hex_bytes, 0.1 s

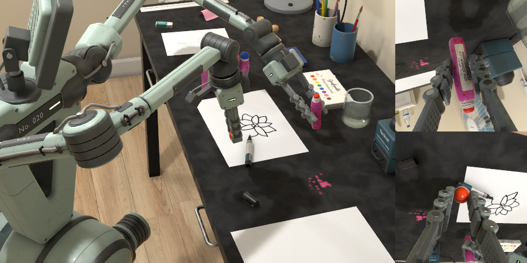R 84 887 1198, 16 97 18, -23 -14 96, 22. L 291 932 1335, 57 63 -53, 76 -17 62, 24. Camera 1017, 0 60 80, 100 0 0

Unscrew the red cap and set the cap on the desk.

88B7D68F88878B1802FF38448118418597E879BFEF
